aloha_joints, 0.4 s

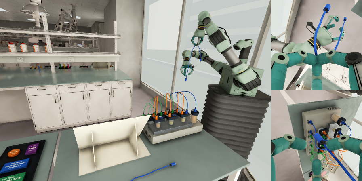R joints 124 53 -108 114 -69 76 117, 412 -144 382, -5 54 -84, -8 84 54, 40, tips 0 -28 133, 24 14 133, -24 14 133. L joints 137 0 -75 58 -89 121 132, 369 -128 665, 3 -42 -91, -8 90 -42, 0, tips 0 7 133, 6 -4 133, -7 -4 133. Torso joints 418. Base. Camera 572 1256 658, 23 -91 -33, -97 -26 4
[2.397, -0.001, -1.303, 1.020, -1.549, 2.109, 2.297, 0.00, 0.000, 0.007, 0.133, 0.006, -0.004, 0.133, -0.007, -0.004, 0.133, 2.159, 0.923, -1.889, 1.993, -1.201, 1.332, 2.038, 0.28, 0.000, -0.028, 0.133, 0.024, 0.014, 0.133, -0.024, 0.014, 0.133, 0.418, 0.000, 0.000, 0.000]

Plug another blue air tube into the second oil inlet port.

[2.398, -0.002, -1.304, 1.018, -1.549, 2.109, 2.297, 0.10, 0.000, -0.009, 0.119, -0.016, 0.009, 0.110, 0.015, 0.009, 0.110, 2.094, 0.871, -1.895, 2.082, -1.244, 1.171, 2.204, 0.28, 0.000, -0.028, 0.133, 0.024, 0.014, 0.133, -0.024, 0.014, 0.133, 0.418, 0.000, 0.000, 0.000]
